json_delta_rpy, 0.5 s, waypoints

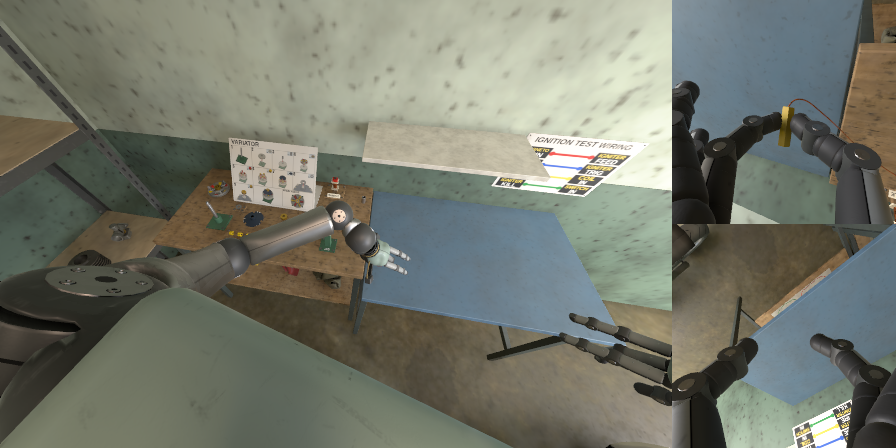R 349 -421 1185, 20 9 -98, 35 92 16, 46, tips 0 -32 145, 23 103 129, 0 31 147, -23 103 129. L 522 27 975, 34 -30 -89, 0 95 -32, 3, tips 0 14 143, 23 -77 146, 0 -7 146, -23 -77 145. Base. Head 23 52. Camera 123 27 1651, 56 24 -79, 39 -92 0

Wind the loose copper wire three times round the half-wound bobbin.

{"right": {"position": {"x": -0.9, "y": 0.5, "z": 0.5}, "rotation": {"roll": -0.8, "pitch": 0.0, "yaw": -0.1}, "thumb": {"thumb_x": 0.0, "thumb_y": -0.7, "thumb_z": 0.3}, "index": {"index_x": 0.0, "index_y": 0.2, "index_z": -0.3}, "middle": {"middle_x": 0.0, "middle_y": 0.2, "middle_z": 0.0}, "ring": {"ring_x": 0.0, "ring_y": 0.2, "ring_z": -0.2}}, "left": {"position": {"x": -56.3, "y": 30.4, "z": 0.0}, "rotation": {"roll": 1.6, "pitch": 4.2, "yaw": -0.5}, "grip": 0.00, "thumb": {"thumb_x": 0.0, "thumb_y": -29.4, "thumb_z": -16.4}, "middle": {"middle_x": 0.0, "middle_y": 46.8, "middle_z": -44.9}}, "base": {"forward": 0.0, "left": -0.1, "turn_left": 0.0}, "head": {"pan": -0.1, "tilt": 0.0}}
